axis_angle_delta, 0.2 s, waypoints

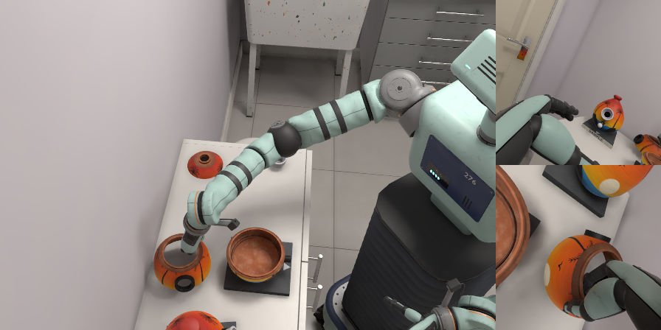R 628 -282 83, -31 -49 -81, 80 32 -50, 0, tips 14 33 105, 18 44 104, 5 44 103. L 375 132 147, 50 -83 -26, -87 -48 -11, 81, tips 13 10 103, 18 -89 104, 3 -89 105. Base. Camera 827 334 1188, -31 -54 -78, -87 50 0

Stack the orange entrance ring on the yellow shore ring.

right position: -0.3 -0.1 3.1; rotation: 0.03 -0.08 1.00 4.8; gripper: 0.0; thumb: 0.3 3.1 -1.6; index: -0.2 -1.8 -1.0; middle: -0.1 -1.7 -1.2
left position: 0.0 0.0 0.0; rotation: -0.30 -0.95 0.03 0.1
base: 0.0 0.0 0.0
